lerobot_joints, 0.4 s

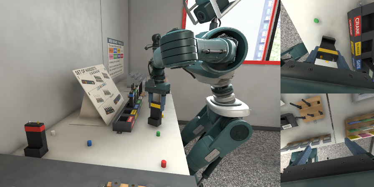R joints 102 88 -82 118 -79 108 32, 329 -403 252, -1 0 -100, 0 -100 0, 110. L joints 91 56 -104 138 80 -81 -36, 295 183 95, 0 0 -100, 87 -49 0, 54. Torso joints 342. Base. Camera 280 882 346, 13 -96 -26, -99 -14 2
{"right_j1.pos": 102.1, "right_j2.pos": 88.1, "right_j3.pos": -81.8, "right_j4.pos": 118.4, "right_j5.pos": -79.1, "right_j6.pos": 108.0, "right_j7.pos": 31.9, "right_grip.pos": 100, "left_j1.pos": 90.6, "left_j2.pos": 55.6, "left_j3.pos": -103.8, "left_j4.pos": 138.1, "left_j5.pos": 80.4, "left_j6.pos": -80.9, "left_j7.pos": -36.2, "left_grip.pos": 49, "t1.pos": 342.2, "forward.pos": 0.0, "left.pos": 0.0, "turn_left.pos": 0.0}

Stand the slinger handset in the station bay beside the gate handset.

{"right_j1.pos": 102.1, "right_j2.pos": 88.2, "right_j3.pos": -81.8, "right_j4.pos": 118.5, "right_j5.pos": -79.1, "right_j6.pos": 108.0, "right_j7.pos": 31.9, "right_grip.pos": 100, "left_j1.pos": 96.1, "left_j2.pos": 47.8, "left_j3.pos": -97.1, "left_j4.pos": 124.1, "left_j5.pos": 92.1, "left_j6.pos": -85.7, "left_j7.pos": -71.4, "left_grip.pos": 40, "t1.pos": 342.3, "forward.pos": 0.0, "left.pos": 0.0, "turn_left.pos": 0.0}
